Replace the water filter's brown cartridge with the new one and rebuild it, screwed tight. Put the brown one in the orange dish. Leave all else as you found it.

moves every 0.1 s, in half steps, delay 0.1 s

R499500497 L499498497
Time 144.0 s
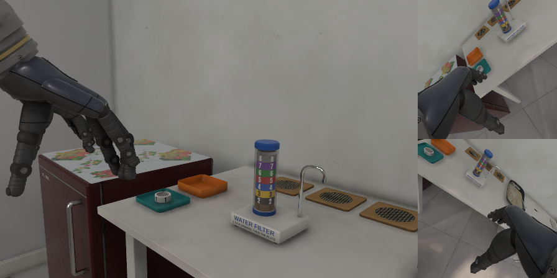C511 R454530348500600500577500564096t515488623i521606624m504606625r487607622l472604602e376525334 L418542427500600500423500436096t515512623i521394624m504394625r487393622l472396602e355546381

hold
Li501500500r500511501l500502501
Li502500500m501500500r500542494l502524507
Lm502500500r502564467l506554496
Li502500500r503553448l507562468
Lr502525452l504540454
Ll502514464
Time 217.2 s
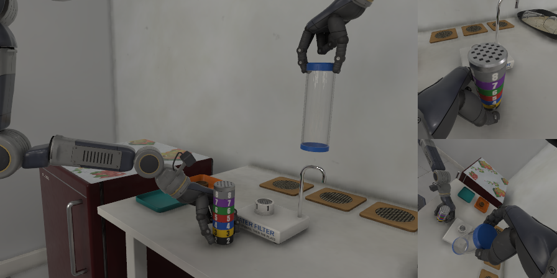C511 R553497434499600500434500575052t516513624i524579625m507580626r490543556l478542551e499453408 L503591436537584460426500432055t515488624i524418626m506418625r490460566l479461559e387543426

Lt500499500i500500499m500501500
Lt500491499i500504499m500505499r500500499l500500499
Lt500498500i500503500m500502500r500500501l500500501
Lt501489499i500506500m500506499r500500499l500500499
Lt500502500i500500501m500499500r500500501l500500501
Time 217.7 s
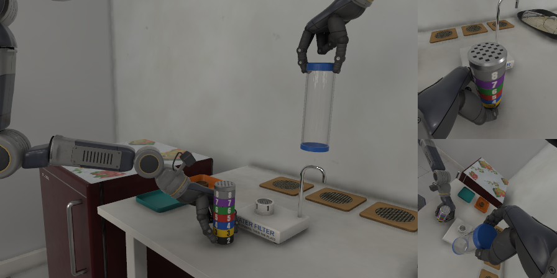C511 R553497434499600500434500575052t516513624i524579625m507580626r490543556l478542551e499454408 L503591436537584460426500432045t515483624i524423625m506423625r490460566l478461559e387543426

Li500503500m501500500
Lt500495500i500503500m500503500l501500500
Lt501479496i499510498m500510498r500499498l501500498
Lt503467491i498516497m499516496r500500497
Lt503465489i498517496m499516495l501500497
L498496499t503465489i498519496m500518494r500500497
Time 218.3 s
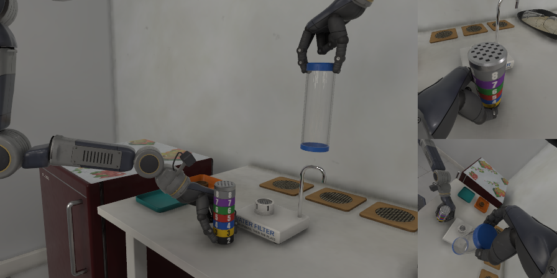C511 R553497434499600500434500575052t516513624i524579625m507580626r490543556l478542551e499454408 L503591436537584460426500432041t515481624i524425625m506424625r490459564l479461558e387543426

L498492499m500518494r500500497l501500497
L500482500
L502470501t504465488r500500497l500500498
L504458505l500500498
L505446507
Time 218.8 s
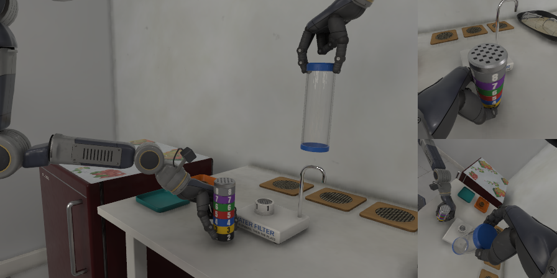C511 R553497434499600500434500575052t516513624i524579625m507580626r490543556l478542551e499453408 L504587436537584460426500432040t514480624i524426625m506425625r490460560l479461554e387543426

L508444510t505465488r500499497l500499498
L513450510
L520460517
L530470524
L539484532r500499499l500499499
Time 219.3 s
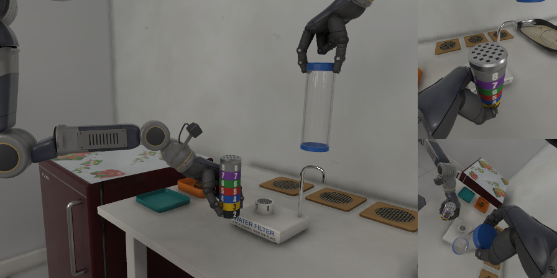C511 R553497434499600500434500575052t516513624i524579625m507580626r490543556l478542551e499453408 L508575440537584460426500432040t515480624i524425625m506425625r490459557l479460552e394542428

L545492538
L547496542
L547496542r499498499
L547494539
L545496538
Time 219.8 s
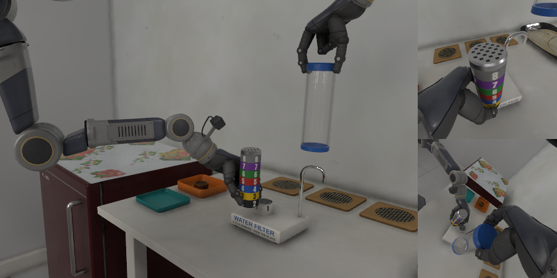C511 R553497434499600500434500575052t516513624i524579625m507580626r490543556l478542551e499453409 L522574451537584460426500432040t515480624i524425625m506425625r490458556l478459551e408539434

L537498531
L528498523
L515498514
L505498507
hold
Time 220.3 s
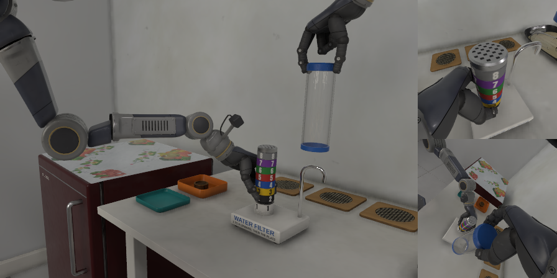C511 R553497434499600500434500575052t516513624i524579625m507580626r490543556l478542551e499453409 L530574457537584460426500432040t515480624i524425625m506425625r490457556l478459551e416535438

hold
hold
L497498498
L497500498501500498500
L496502500500500496500
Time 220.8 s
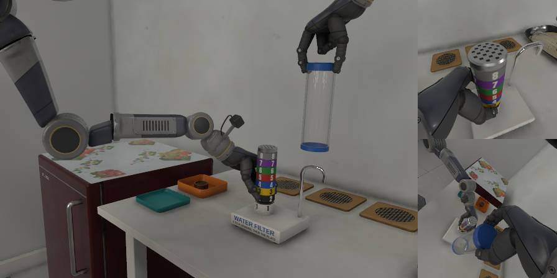C511 R553497434499600500434500575052t516513624i524579625m507580626r490543556l478542551e499453409 L530575458537584460427500432040t515480624i524425625m506425625r490457556l478459551e415535438

L496502500
L496504500
L496502500
L498502499
L498502499
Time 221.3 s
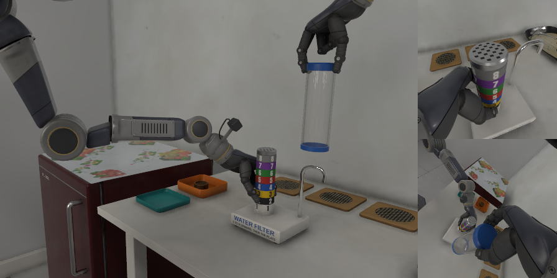C511 R553497434499600500434500575052t516513624i524579625m507580626r490543556l478542551e499453409 L530576458539583460427502432040t515480624i524425625m506425625r490457556l478459551e415536438

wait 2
L497502498t501482496i499510498m500509498
Lt499500500i500501500m500501500
Lt500502500i500499500m500499500
Lt500502500i500497500m500497500
Lt500503500i500496500m500496500
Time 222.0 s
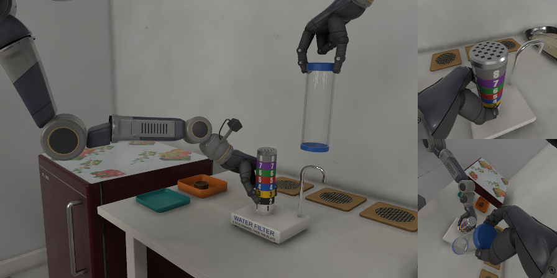C511 R553497434499600500434500575052t516513624i524579625m507580626r490543556l478542551e499453409 L530577458539583460427502432045t515483624i524423626m506423625r490457556l478459551e415536438

Lt500509500i500493500m500492500r500501502l500501502
L498498499t500515500i499484500m500485500r501503503l500501504
Lt500512500i500489500m500489500r500501505l500501503
Lm500494500r500501503l501501505
Li500501500r500499505
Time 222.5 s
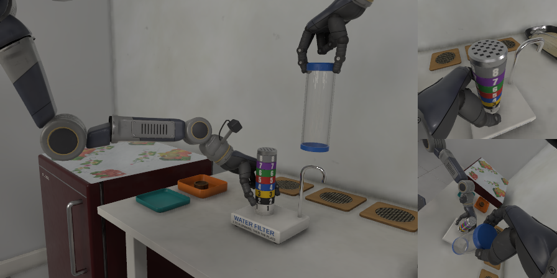C511 R553497434499600500434500575052t516513624i524579625m507580626r490543556l478542551e499453409 L530577458539583460426502432073t515496624i524409626m506409625r490459560l478460555e415536438

R495498501 Li500501500r500501505l501501504
R493498505
R487498511 Lr500501503
R477498519 Ll500500501
R469498528 L497498501
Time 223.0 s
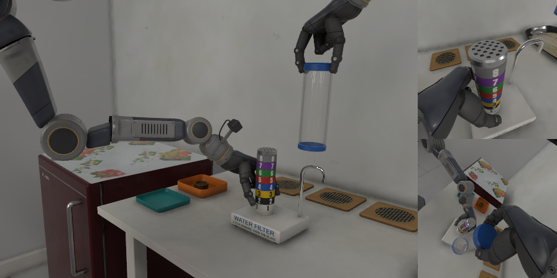C511 R550497436499600500434500575052t516513624i524579625m507580626r490543556l478542551e497454410 L530577458539583460427502432073t515497624i524410626m506409625r490460566l479461559e415536438

R462498538 L494496503
R456498544 L490496508
R455498545 L487496511
R458498545e467494513 L483494513501500503500
R459498543 L481492517
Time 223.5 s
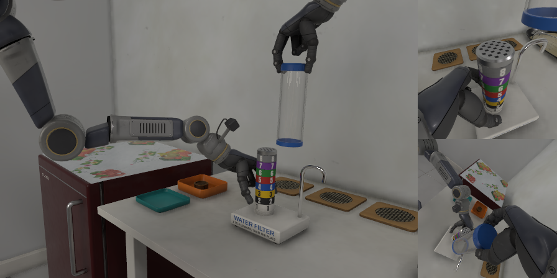C511 R540497448500600499434500575052t516513624i524579625m507580626r490543556l478542551e487453415 L527576460538584460427501432073t515497624i524410626m506409625r490460566l478461560e413536438

R461498539 L483492518
R465502533 L486494512499500502500
R474504524 L488496509
R482506515 L491496507
R488504509
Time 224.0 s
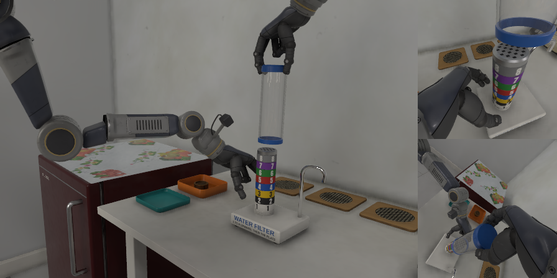C511 R532498457500600499434500575052t516513624i524579625m507580626r490543556l478542551e481454418 L524575464537584460427500432073t515497624i524410626m506409625r490460566l478461560e412537439

R493502505
R496500500503500499500
R497498498
R497498498500500500500
hold
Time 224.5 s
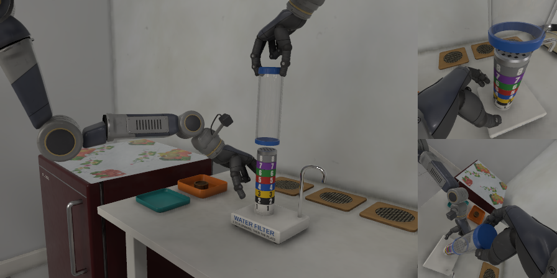C511 R531499458500600500434499575052t516513624i524579625m507580626r490543556l478542551e480454418 L524575464537584460427500432073t515497624i524410626m506409625r490460566l478461560e412537439

R499498497
hold
L498500499
R497500498 L498502499
R498504496501500498500 L498504499
R496510495 L497506501
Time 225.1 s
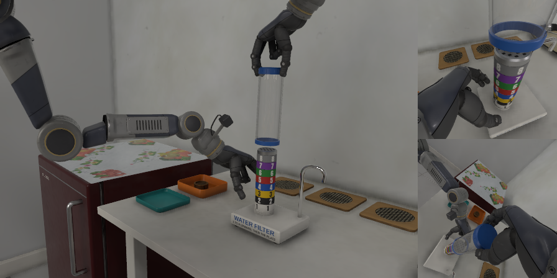C511 R531500458500600500434500575052t516513624i524579625m507580626r490543556l478542551e480455418 L524576464537584460427500432073t515497624i524410626m506409625r490460566l478461560e412537439

R496512495501500498500 L497510501
R498514496 L497512501
R498520496 L498512499499500502500
R497528498e502510501 L498510499
R497536498e502514501 L498510499
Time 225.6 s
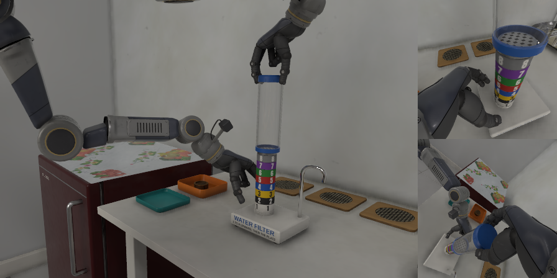C511 R531506457500600501434500575052t516513624i524579625m507580626r490543556l478542551e479457419 L524579464536584460427499432073t515497624i524410626m506409625r490460566l478461560e412536439

R497546498e499524502 L496512500
R497554498e499530502 L496510500
R498556499e506530501 L497504501
R499558497e503530499 L498502499
R498558496
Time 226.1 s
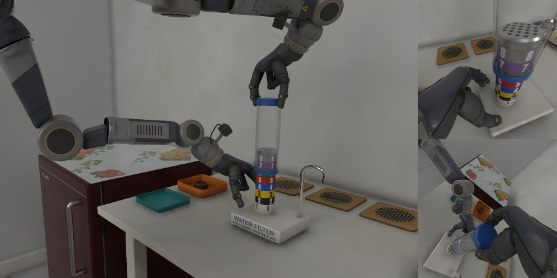C511 R531521457501600500434500575052t516513624i524579625m507580626r490543556l478542551e479465420 L524581465536584460427499432073t515497624i524410626m506409625r490460566l478461560e412536439

R498556496
R499556497
R498554496t502520497i499490499m499490498
R497548498t499500500i500499500m500499500
R497536498t500499500i500501500m500501500
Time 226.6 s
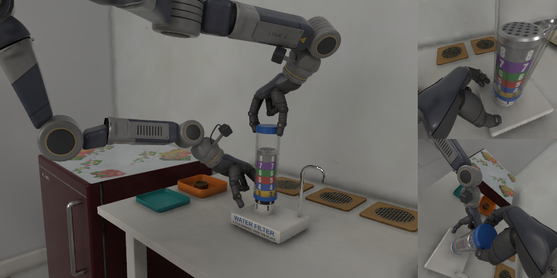C511 R531535457500600500434500575052t516513625i524580626m506580626r490543556l478542551e479472420 L524581465536584460427499432073t515497624i524410626m506409625r490460566l478461560e412537439

R498524499m501500500
R498514499501494498500t500507500i499498500m500498499r500497510l501497509e514506496
R499508497501486498500t500521498i499491499m500490498r500498508l501497507e517502494
R499506497500478500500t502534493i498483498m499483496r500499504l501499504e525506489
R498504496500472500500t503543487i498478495m499478493r500500497l501501498
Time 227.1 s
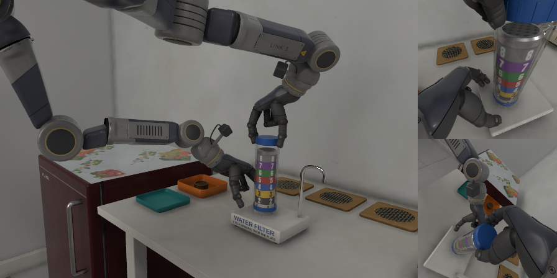C511 R531541457501600501428500570053t515513625i524580625m507581626r490540564l479539558e481475419 L524581465536584460427499432073t515497624i524410626m506409625r490460566l478461560e412537439

R498504496500472500500r500500497
R498506496500478500500t503540488i498480496m500480494r500500497l500500498
R498504499500486500500t503536490i498482497m500482495r500500497l500500498
Rt502529493i499485498m500485496l500500498
R499502497500498500500t501523496i499488499m500488498r500501497l500501498
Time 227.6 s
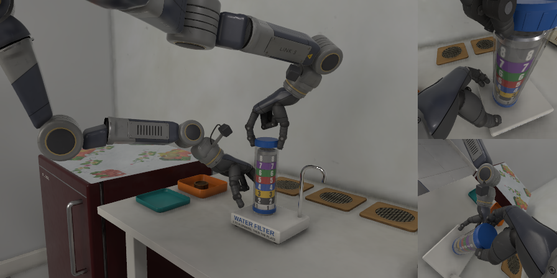C511 R530542457501600501416500554052t516514624i524580625m506581625r490541559l479540554e487477416 L524581465536584460427499432073t515497624i524410626m506409625r490460566l478461560e412536439

Rt500518497i499491499m500491498l500501498
Rt499515498i499492499m500492498
Rt499513499i499493500m500493499r499501499l500501499
Rt499517498i499490499m500490498
R499502497500508500500t500526495i499486498m500486497
R501502498500520500500r500501500
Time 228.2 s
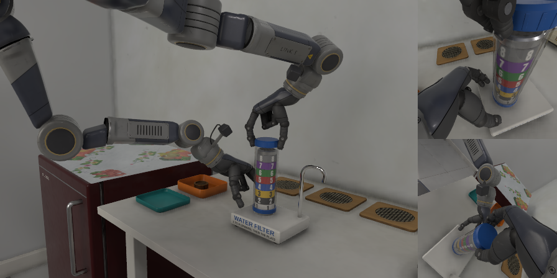C511 R530542457500600501417500556053t515513624i524580625m506581625r490542556l478542551e486477416 L524581465536584460427499432073t515497624i524410626m506409625r490460566l478461560e412536439

R500502500500540500500t501526495i499486498
R502502501500562500500r500501499e452488518
R502502501500582500500
R502502501498598499500e415482522
R502502501498608499500
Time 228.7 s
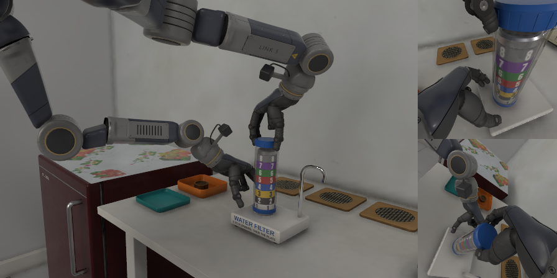C511 R530542457500600500465500594052t516513624i525580625m507581625r490543556l478542551e471474421 L523581465536584460427499432073t515497624i524410626m506409625r490460566l478461560e412536439

R502502501500612500500e401482511
R503502499500610500500
R504502498500608500500e407488496
R502502497499600497500e419482492
R502504497499582497500e444478493
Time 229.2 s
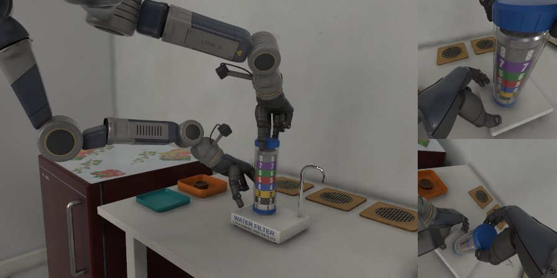C511 R530542458500600500560500580052t516513624i525579625m506580625r490543556l478542551e445469422 L523581465536584460427499432073t515497624i524410626m506409625r490460566l478461560e412537439

R502504497500568500500
R501502494500564500500
R500502496498564499500
R500504496498562499500
R501502494500562500500
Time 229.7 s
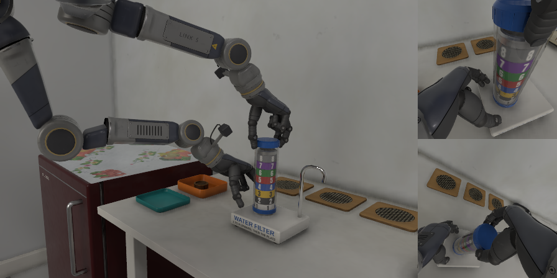C511 R531542458500600500595500532052t515513624i524579625m506580625r490543556l478542551e436473420 L523581465536584460427499432073t515497624i524410626m506409625r490460566l478461560e412537439

R503502495500566500500e500578488
R502502497500576500500e523590488
R500502496500586500500e550572494
R501502494498586499500t503528495
R500502493498580499500t503524496i498490499m500489498
